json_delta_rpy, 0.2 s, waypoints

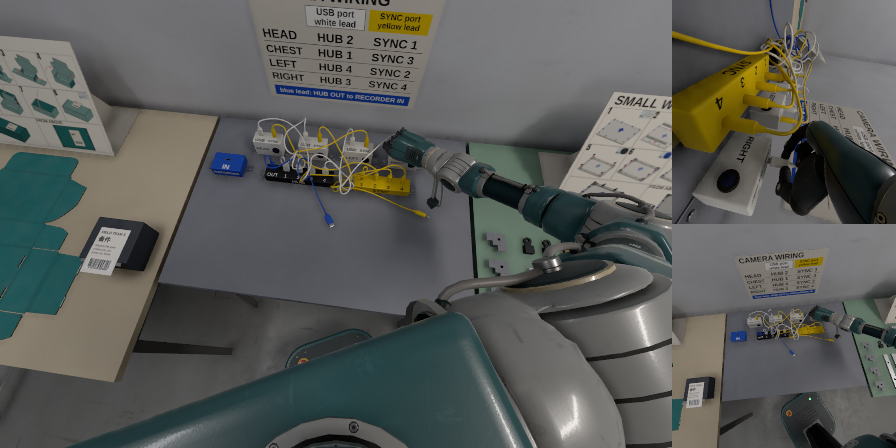R 581 -366 83, 82 -30 -49, 40 91 12, 2, tips 14 35 105, 20 58 109, 6 45 63, -10 43 56, -22 42 51. Base. Head -18 65. Camera 108 -23 741, 39 -13 -91, -31 -95 0

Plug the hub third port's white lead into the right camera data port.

{"arm": {"position": {"x": -1.8, "y": -0.1, "z": -2.0}, "rotation": {"roll": -0.6, "pitch": 0.3, "yaw": -0.1}, "grip": 0.01, "thumb": {"thumb_x": 0.1, "thumb_y": -0.9, "thumb_z": 0.1}, "index": {"index_x": -0.5, "index_y": 0.0, "index_z": 0.0}, "middle": {"middle_x": 0.0, "middle_y": -0.4, "middle_z": 0.3}, "ring": {"ring_x": -0.3, "ring_y": -0.1, "ring_z": 0.2}, "little": {"little_x": 0.7, "little_y": -0.9, "little_z": 0.7}}}
